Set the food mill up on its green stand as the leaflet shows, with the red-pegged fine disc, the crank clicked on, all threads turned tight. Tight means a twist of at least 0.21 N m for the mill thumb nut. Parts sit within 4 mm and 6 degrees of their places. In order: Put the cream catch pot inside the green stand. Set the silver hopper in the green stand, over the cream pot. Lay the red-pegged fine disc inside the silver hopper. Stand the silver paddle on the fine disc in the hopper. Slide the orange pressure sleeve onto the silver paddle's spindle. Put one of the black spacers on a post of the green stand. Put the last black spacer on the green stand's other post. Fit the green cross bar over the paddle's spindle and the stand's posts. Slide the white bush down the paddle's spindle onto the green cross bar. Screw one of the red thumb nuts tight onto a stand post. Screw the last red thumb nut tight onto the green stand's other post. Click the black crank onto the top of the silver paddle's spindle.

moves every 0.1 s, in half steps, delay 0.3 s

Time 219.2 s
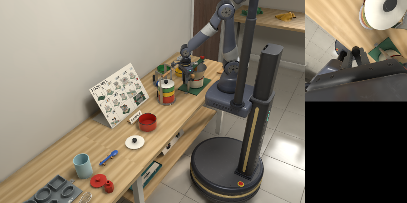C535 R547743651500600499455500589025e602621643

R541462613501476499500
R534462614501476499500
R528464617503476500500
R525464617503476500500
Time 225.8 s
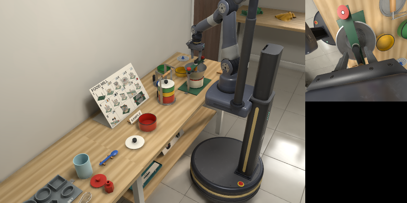C535 R572732714500600500420500560055e610621658

R528422460
R519448471
R510474485
hold
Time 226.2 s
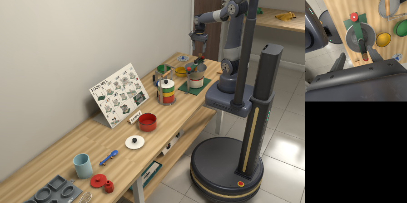C535 R576714709500600500420500560070e620619642

hold
hold
hold
hold
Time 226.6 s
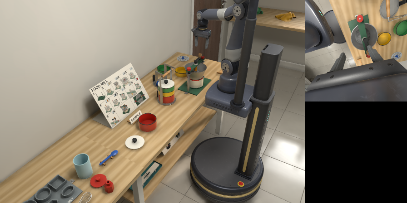C535 R580705703500600500420500560070e624619636

hold
hold
hold
hold
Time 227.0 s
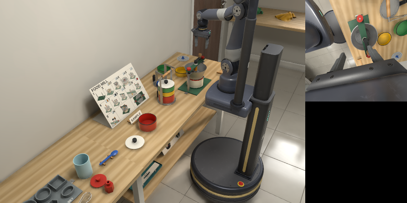C535 R579705703500600500420500560070e624619636

hold
hold
hold
hold
